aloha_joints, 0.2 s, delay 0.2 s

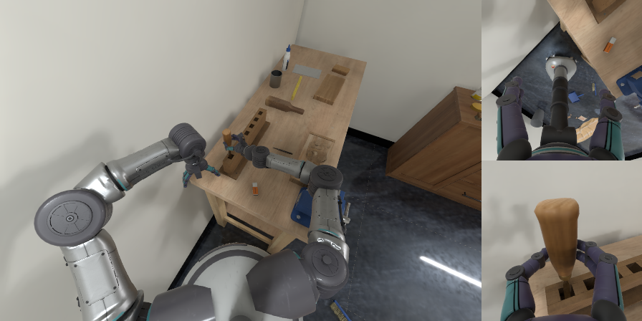R joints 76 43 88 85 6 14 -13, 525 -114 212, 83 48 -27, 50 -86 0, 26, tips 0 -18 95, 8 19 96, -8 19 96. L joints 126 12 72 86 126 85 -24, 326 14 316, 0 0 -100, 0 -100 0, 83, tips 0 50 96, 8 -49 97, -8 -49 97. Torso joints 456. Camera 48 -21 802, 52 -16 -84, -29 -96 0
[2.206, 0.206, 1.251, 1.498, 2.203, 1.475, -0.412, 1.00, 0.000, 0.050, 0.096, 0.008, -0.049, 0.097, -0.008, -0.049, 0.097, 1.320, 0.742, 1.542, 1.483, 0.107, 0.236, -0.224, 0.31, 0.000, -0.018, 0.095, 0.008, 0.019, 0.096, -0.008, 0.019, 0.096, 0.456]

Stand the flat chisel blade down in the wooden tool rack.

[2.206, 0.206, 1.251, 1.498, 2.203, 1.475, -0.412, 1.00, 0.000, 0.050, 0.096, 0.008, -0.049, 0.097, -0.008, -0.049, 0.097, 1.283, 0.728, 1.562, 1.455, 0.080, 0.222, -0.220, 0.13, 0.000, 0.015, 0.073, 0.008, -0.010, 0.082, -0.008, -0.010, 0.082, 0.456]
